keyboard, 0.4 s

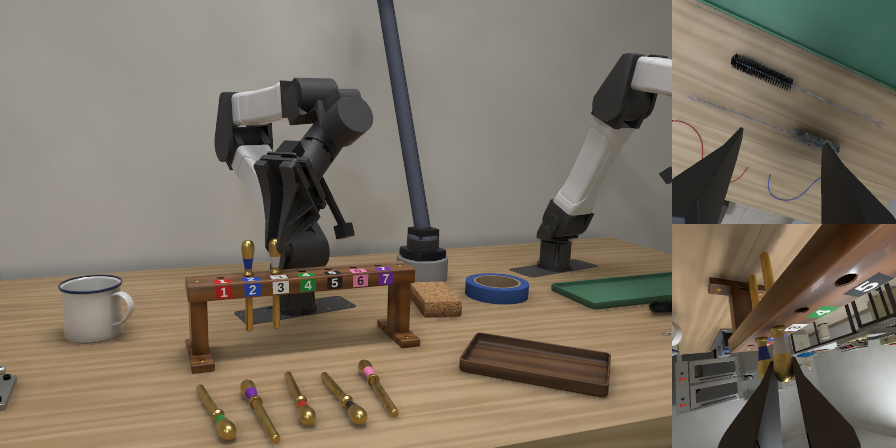R -80 197 847, -45 58 -68, 83 -1 -56, 17. L 618 236 989, -1 100 1, 88 1 48, 75. Camera 348, 0 19 98, 100 -1 0

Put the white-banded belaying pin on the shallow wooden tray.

R> r39 s1 x10
